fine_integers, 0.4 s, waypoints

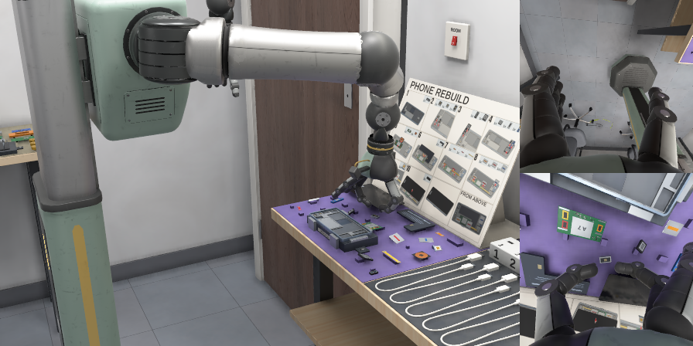R 560 -133 23, -3 6 -100, -37 93 7, 22, tips 0 -21 129, 23 103 129, 0 19 131, -23 102 129. L 379 349 254, 0 0 -100, 0 -100 0, 126, tips 0 76 145, 23 -74 147, 0 -74 147, -23 -74 147. Base. Camera -225 -1324 632, 36 87 -34, 92 -40 -4
56045,-13257,2294,5911,-30651,-1065,2226,0,-2094,12886,2303,10271,12883,0,1903,13112,-2303,10241,12907,37914,34928,25449,31414,14,-34,12610,0,7573,14486,2303,-7403,14656,0,-7403,14656,-2303,-7403,14656,0,0,0

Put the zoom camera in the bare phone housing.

56092,-13172,373,5941,-30682,-1068,2223,0,-2084,12909,2303,10234,12913,0,1905,13104,-2303,10177,12941,37929,34924,25446,31425,14,-36,12610,0,7574,14486,2303,-7403,14656,0,-7403,14656,-2303,-7403,14656,1,12,2
